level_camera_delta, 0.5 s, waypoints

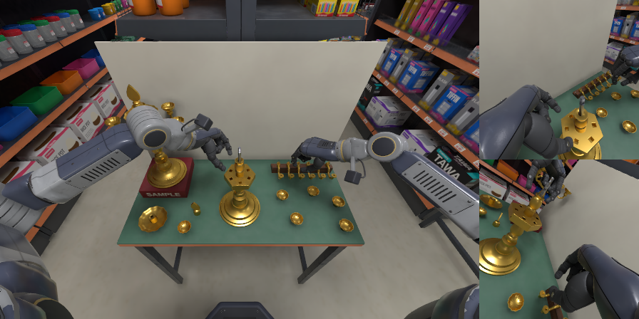R 192 465 403, -21 96 19, -79 -28 54, 6, tips 16 32 123, 16 61 123, 6 44 73, -10 40 65, -21 39 59. L -40 407 382, 46 88 -13, -26 0 -96, 31, tips 15 -15 124, 15 -77 125, 7 -43 68, -10 -40 59, -21 -39 54. Base. Head 0 47. Camera 673, 0 73 68, 100 0 0

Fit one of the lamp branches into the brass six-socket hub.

R484567606542462465509t500494502i499507502m500500501r500500501l500500501 L413486452508508495501t500500500i500499500m499500505r500499506l501500503
